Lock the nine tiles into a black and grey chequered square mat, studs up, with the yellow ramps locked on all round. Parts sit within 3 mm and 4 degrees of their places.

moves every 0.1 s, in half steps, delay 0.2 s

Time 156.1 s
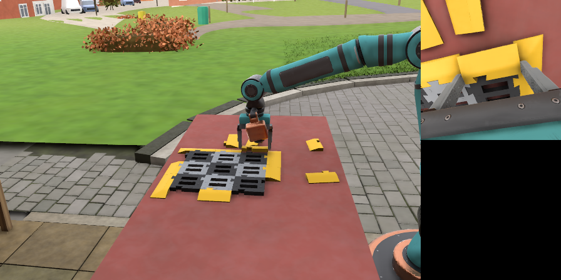C521 R533646596501600500598499482099

R499506499
R497504497500500500500
R499506499501500507500
R501506499501500513500
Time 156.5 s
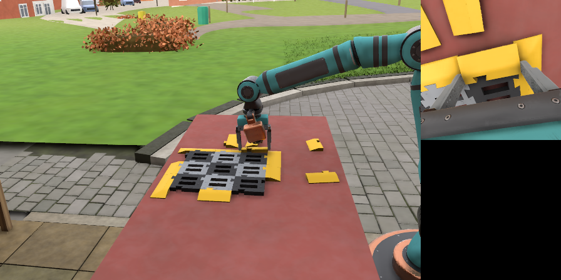C521 R533647596506600499598494481099

hold
R501500499501500507500
hold
hold
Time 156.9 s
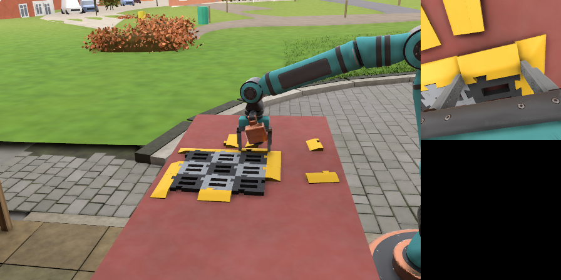C521 R533648596500600500598500481099

R501498499
hold
R503500500
R503504500
R503506500
hold
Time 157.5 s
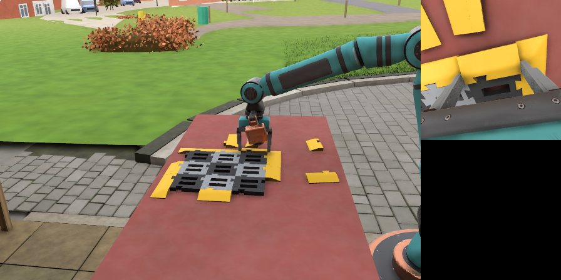C521 R533648596500600500598500481099

R501502499500498500511
hold
hold
R501498499500500500500
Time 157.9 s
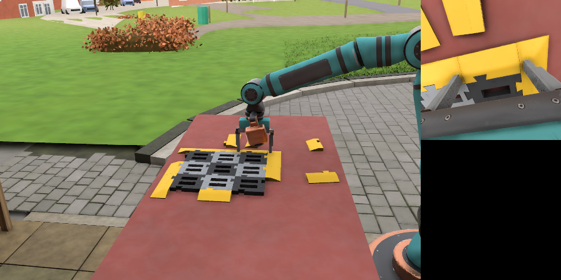C521 R533649596500600500598500482110

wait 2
R501472499
R501448501500500500487
R495436515
R489444535500500500482
R477460566
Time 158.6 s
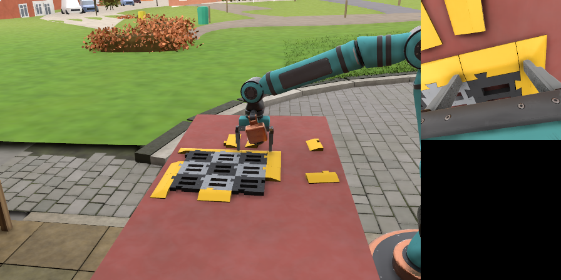C521 R533645596500600500598500482097

R470470593500500500487
R462482614
R459492625500500500487
R456506633
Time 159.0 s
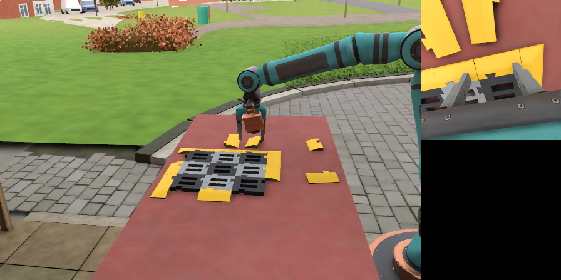C521 R529638607500600500598500482071

R456518633501498501500
R459530625
R464536612503496500500
R473538587
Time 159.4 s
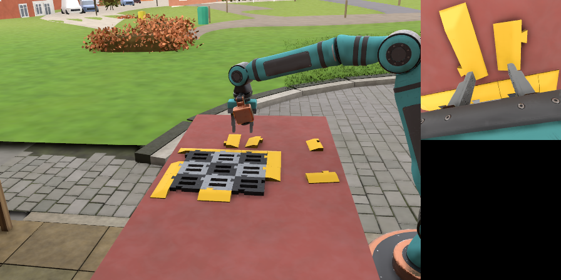C521 R522640628500600499598500482058

R480536563
R489524535
R495512515
hold
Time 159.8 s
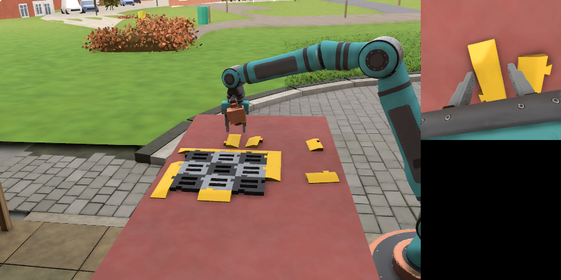C521 R517646642500600500599500484058

hold
hold
R500508500
R500518500
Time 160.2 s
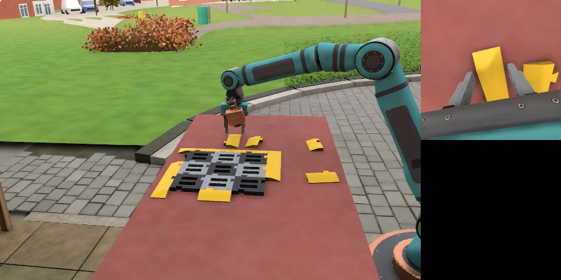C521 R517647643500600500599500484058

R500528500
R501528499
R501522499
hold
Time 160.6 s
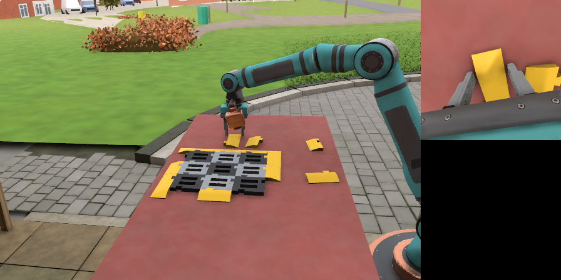C521 R517651644500600500599500484058

hold
R500502497500500500480
hold
R500502497
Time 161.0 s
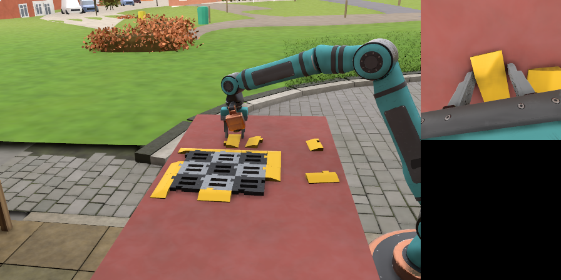C521 R517653644500600500599500484051

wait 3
R501474499
R502450493500502500500
R505440476500508500500
R508446453500518500500
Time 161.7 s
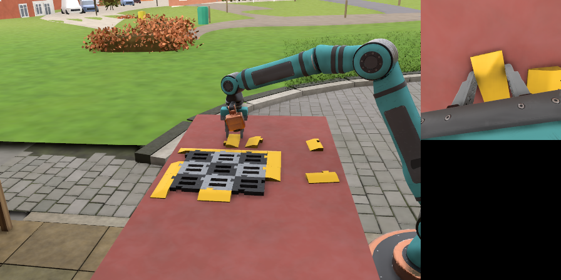C521 R517650643500600500599500484049

R512458420500530500500
R516468390500542500500
R520472362499550501500
R523474348499556501500
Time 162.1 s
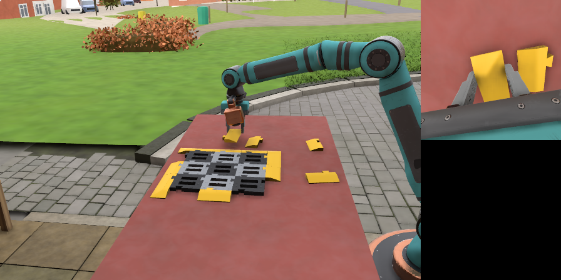C521 R518643633500600500595500470049

R522478341499558501500
R522482338499558501500
R523488336500558500500
R525490338500556500500
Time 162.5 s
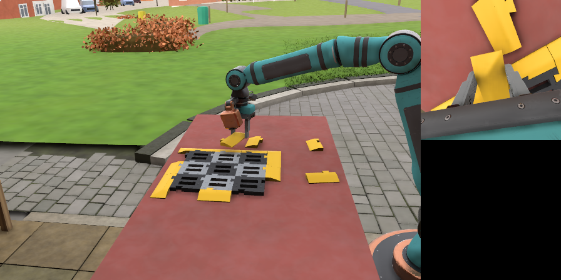C521 R521640609500600501581500442049

R525492338499556501500
R525494338499554501500
R523498336497554500500
R523502336497554500500
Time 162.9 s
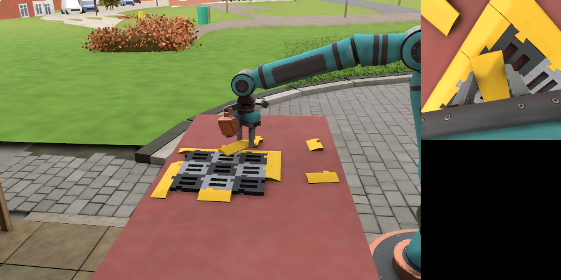C521 R524639583500600501559501420049

R523504336497554500500
R525506338499552501500
R525510338499552501500
R525512338499550501500
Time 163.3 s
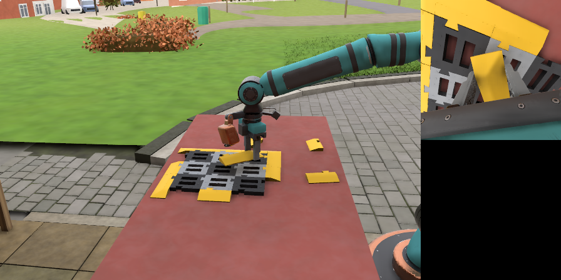C521 R528640557500600501533500406049

R523516339499550501500
R523520339499550501500
R521522352499546501500
R518524366497540500500
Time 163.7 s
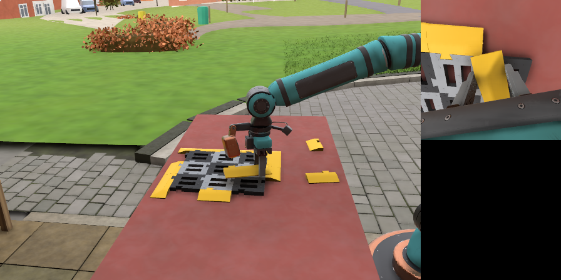C521 R531643531500600501505501400049

R516524396497532500500
R511522425499524499500
R507514455
hold
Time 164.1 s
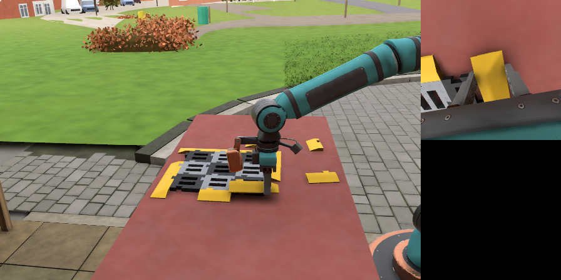C521 R533646514500600500487500401049

hold
R503498500
hold
hold
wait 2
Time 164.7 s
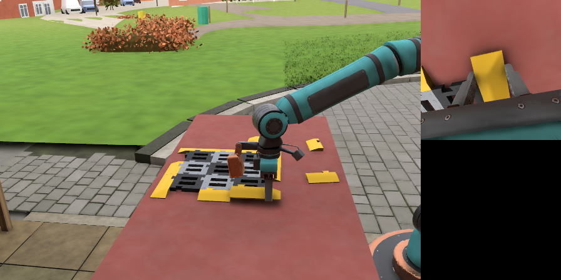C521 R534648510501600500483500401049

R503496503
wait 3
R503496500499500499500
R503494500499500496500
R503498500
R503502500499500496500
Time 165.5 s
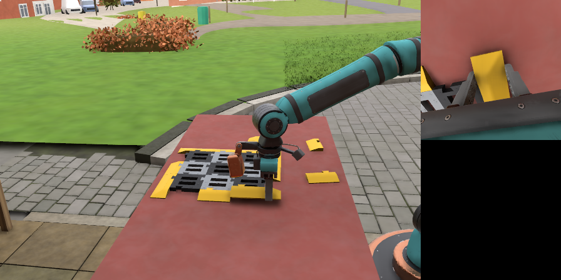C521 R534648510502600500483500401049

R500504503
R497504506
R498510504501500504500
R500518503501500507500
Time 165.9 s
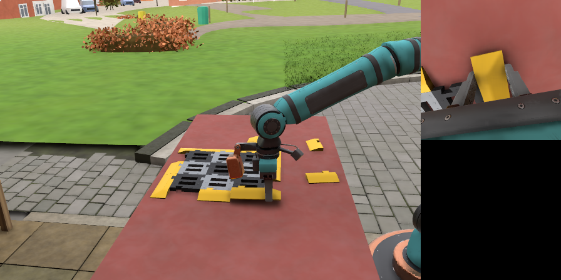C521 R534649510503600499483500401049

R503522500
R503522500
hold
R501502501
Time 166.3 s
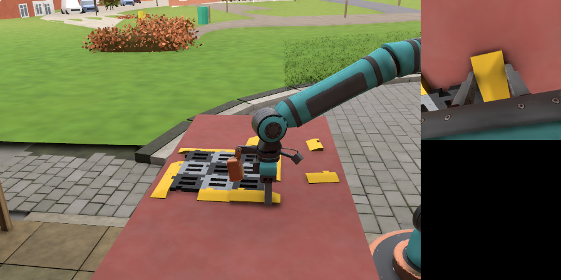C521 R533652510501600500483500401049

R501500501501502501500
hold
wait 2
R501500501501500501510
R501500501501500501509
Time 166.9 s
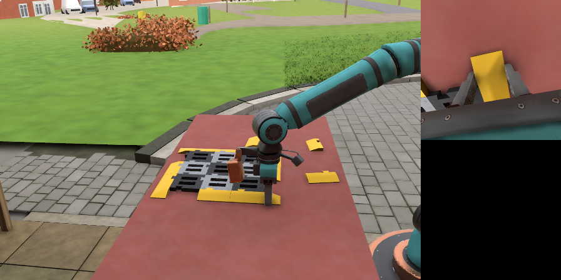C521 R533653510501600500482500402049

hold
hold
R503496500
R503472500
R506448503500502500512
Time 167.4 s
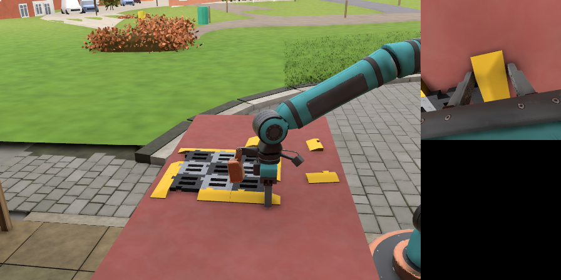C521 R533653510500600500482500402059

R521434513500514500500
R540438528500530500523
R570450550500552500500
R596458568500574500513
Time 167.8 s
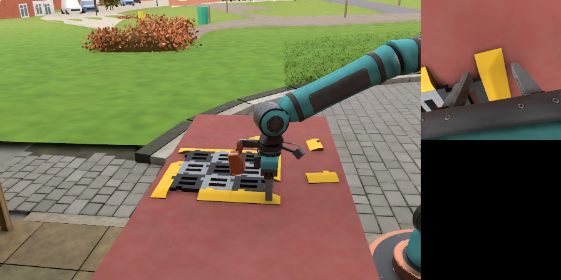C521 R536645512500600500476500403084

R618468583500592500500
R632478592500604500513
R639494596500610500500
R639508596501612499500
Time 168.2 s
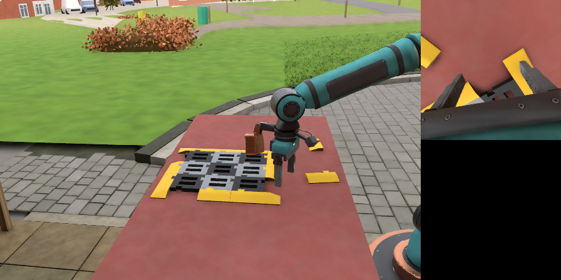C521 R552639523500600500436500423110

R631524590501608499500
R619534580501598499500
R593540563501578499500
R568538545501558499500
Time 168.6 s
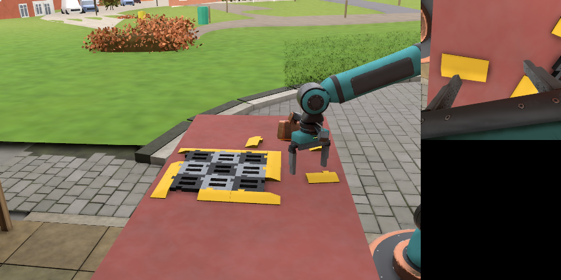C521 R573642538500600499404499473110

R540528528501534499500
hold
hold
hold
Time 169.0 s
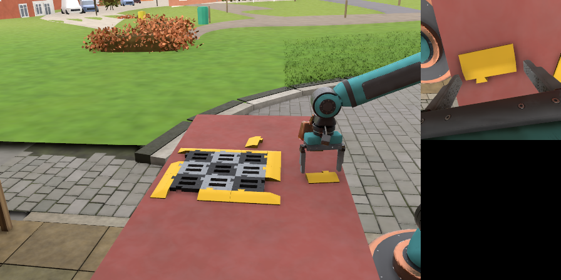C521 R582647544500600499400500498110

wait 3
R501498499
hold
hold
R501504499
R501508499
R501514499
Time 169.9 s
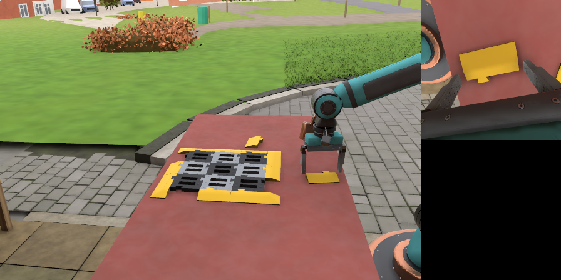C521 R582647544500600500400500499110

R501514499
R501510499
R501506499
hold
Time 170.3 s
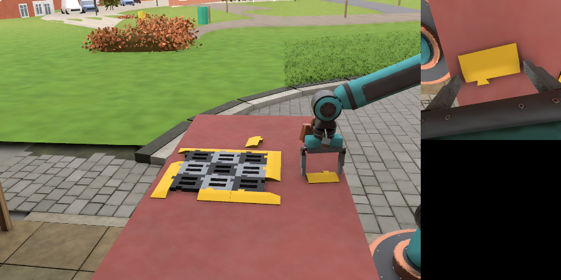C521 R582649543500600500400500499110

hold
R501498499500502500478
hold
hold
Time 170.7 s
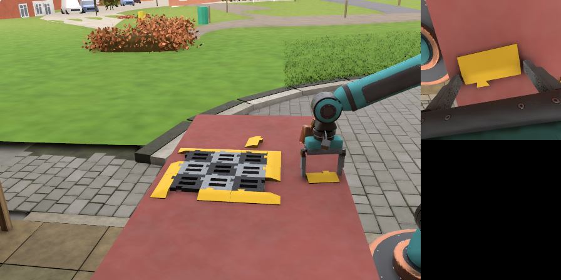C521 R582650543500600500400500499109

R501498501500500500500
hold
hold
hold
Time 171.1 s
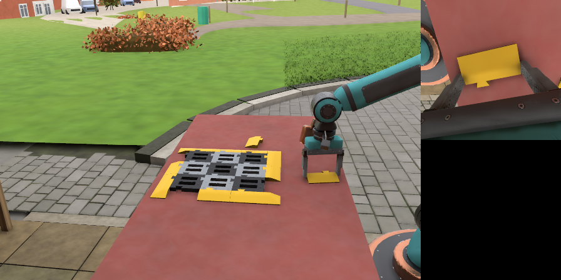C521 R582650543500600500400500499099

R501470499
R499446499500498500500
R485436493500484500500
R466444488500468500500
R437456477500442500500
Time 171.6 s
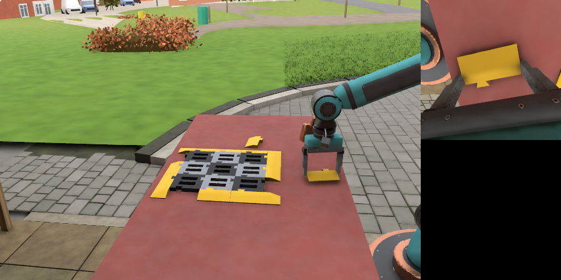C521 R582646543500600500400500499099

R411466471500420500500
R390478464500402500500
R378488459499394501500
R372500456499390501500
